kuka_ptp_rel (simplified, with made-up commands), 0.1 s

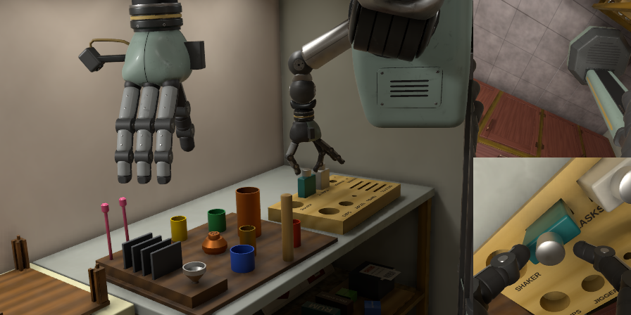R joints 46 93 -76 91 -62 1 -122, 318 -633 124, -3 -2 -100, -86 -50 4, 39, tips 0 -30 144, 23 102 129, 0 27 146, -23 103 129. L joints 14 127 -8 129 -72 33 -144, 334 448 433, 0 0 -100, 0 -100 0, 126, tips 0 76 145, 23 -74 147, 0 -74 147, -23 -74 147. Torso joints 923. Base. Camera 70 1122 599, 25 -94 -24, -97 -24 -5

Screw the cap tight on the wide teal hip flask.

R: PTP_REL {A1 0.01, A2 0.03, A3 0.01, A4 0.12, A5 -0.01, A6 -0.04, A7 0.08}
R: GRIP(39.2)
